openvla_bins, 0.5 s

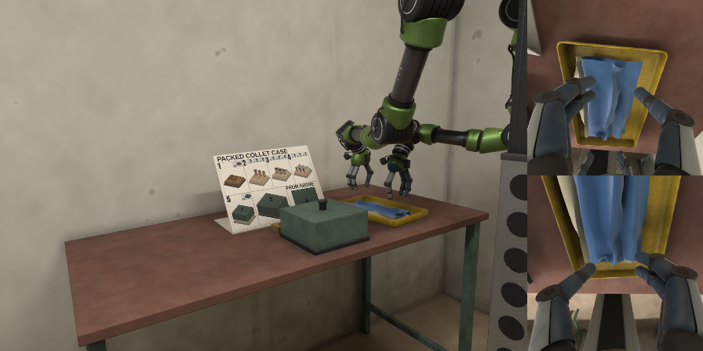R 498 67 1440, 3 98 20, 82 -14 55, 54, tips 0 -36 145, 12 35 147, -12 35 147. L 402 39 1600, 5 98 20, 84 -15 52, 54, tips 0 36 145, 12 -35 147, -12 -35 147. Base. Camera 474, -4 -98 -20

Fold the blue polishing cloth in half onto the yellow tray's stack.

124 145 128 129 128 126 83 128 133 128 128 123 128 128 123 128 126 146 129 128 128 128 82 128 123 128 128 133 128 128 133 128 128 128 128
